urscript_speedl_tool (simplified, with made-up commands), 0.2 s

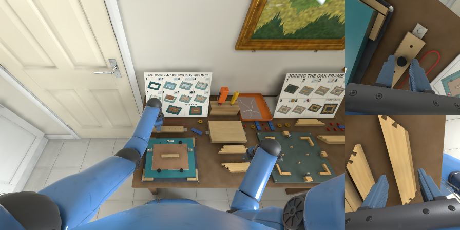R 400 800 242, 0 100 0, 3 0 -100, 60. L -94 824 485, 0 100 0, -34 0 94, 31. Base. Head 0 55. Camera 856, 0 82 57, 100 0 0

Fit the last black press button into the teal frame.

right: speedl(in_tool([0.000, 0.000, 0.000, 0.00, 0.00, 0.00]), a=5)
right: rq_move(93)
left: speedl(in_tool([-0.008, -0.001, 0.050, 0.00, 0.00, 0.00]), a=5)
left: rq_move(170)
set_base([0.000, 0.000, 0.00])
set_head([0.00, 0.00])
